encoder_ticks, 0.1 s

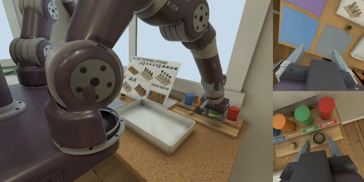R joints 12 28 65 44 10 13 -14, 604 -290 64, 50 -6 -86, -12 -99 0, 62. L joints 40 26 -12 117 3 44 -33, 361 432 246, 8 2 -100, 18 -98 0, 94. Torso joints 715. Base. Camera -31 -401 393, 67 65 -37, 70 -71 2
2179,2367,2793,2547,2166,2191,1890,62,2508,2348,1915,3383,2087,2544,1677,94,715,0,0,2048

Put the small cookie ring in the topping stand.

2161,2240,2837,2630,2170,2200,1879,62,2508,2348,1915,3383,2087,2544,1676,94,714,0,0,2048
